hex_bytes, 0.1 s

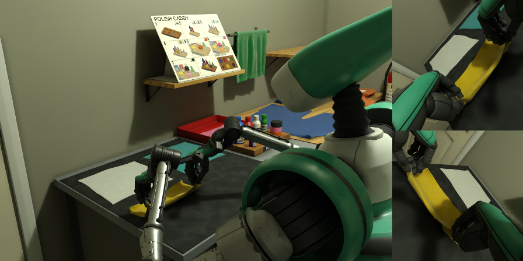R -15 515 1073, -6 100 6, -95 -7 31, 0, tips 15 44 122, 20 58 126, 4 54 124, -13 52 122, -27 53 110. L -133 514 931, -6 100 6, 46 8 -88, 0, tips 17 -45 122, 21 -58 125, 4 -55 125, -13 -52 121, -28 -54 110. Base. Camera 1365, -1 30 95, 100 3 0

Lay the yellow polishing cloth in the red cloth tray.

7E084178F7C77E580BFFF7FE80E7FC8008008008008008008008008008008008007E07B179583B7EB807FFF800800800800800800800800800800800800800800800800800800
